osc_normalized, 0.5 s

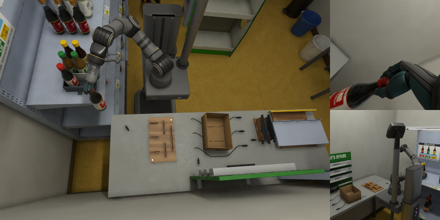R 294 -331 405, 26 -32 -91, 91 -22 34, 23, tips 14 20 106, 18 55 106, 3 56 107. Base. Camera 650 -109 1098, -34 11 -93, 7 99 9

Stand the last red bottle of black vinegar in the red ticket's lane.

[-0.580, -0.414, -0.011, -0.011, -0.001, -0.016, 0.80, 0.000, 0.000, 0.000, 0.000, 0.000, 0.000, 0.000, 0.000, 0.000, 0.000, 0.000, 0.000]
